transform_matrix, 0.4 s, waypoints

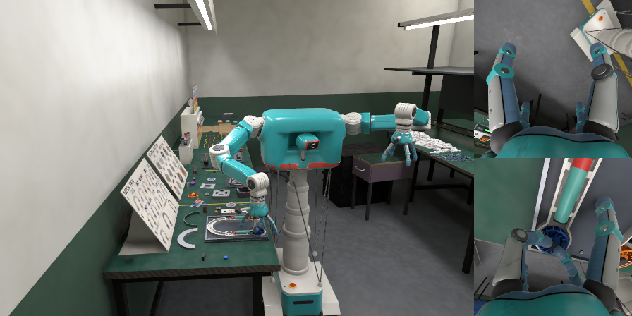R 545 -289 830, 0 1 -100, -89 45 0, 8, tips 0 -11 111, 80 0 120, 0 11 111, -79 0 119. L 394 360 1071, 0 0 -100, 0 -100 0, 126, tips 0 73 123, 73 0 123, 0 -73 123, -73 0 123. Base. Camera 1736 -408 1516, -95 3 -30, 4 100 -2
right matrix: -0.451 -0.892 0.001 0.545 -0.892 0.451 0.006 -0.289 -0.006 0.002 -1.000 0.830; gripper: 0.008; thumb: 0.000 -0.011 0.111; index: 0.080 0.000 0.120; middle: 0.000 0.011 0.111; ring: -0.079 0.000 0.119
left matrix: 1.000 0.001 -0.002 0.394 0.001 -1.000 0.000 0.360 -0.002 0.000 -1.000 1.071; gripper: 0.126; thumb: 0.000 0.073 0.123; index: 0.073 0.000 0.123; middle: 0.000 -0.073 0.123; ring: -0.073 0.000 0.123
base: 0.000 0.000 0.000

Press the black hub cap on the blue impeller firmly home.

right matrix: -0.451 -0.892 0.001 0.545 -0.892 0.451 0.006 -0.288 -0.006 0.002 -1.000 0.843; gripper: 0.021; thumb: 0.000 -0.017 0.111; index: 0.090 0.000 0.114; middle: 0.000 0.017 0.111; ring: -0.089 0.000 0.114
